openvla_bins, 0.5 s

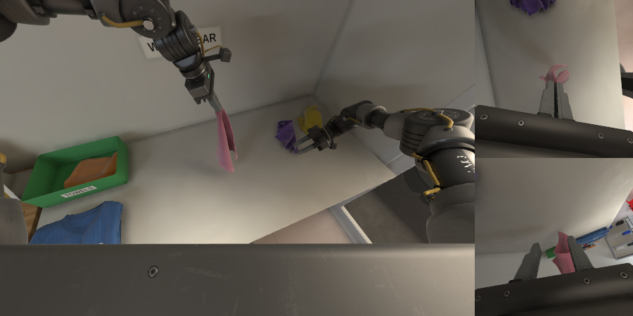R 286 -46 749, -77 46 43, 7 74 -67, 45. L -64 -167 513, 32 43 85, 2 89 -46, 2. Base. Head 0 56. Camera 747, 0 -56 -83

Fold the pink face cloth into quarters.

128 128 128 128 128 128 103 128 128 128 128 128 128 5 128 128 128 128 128
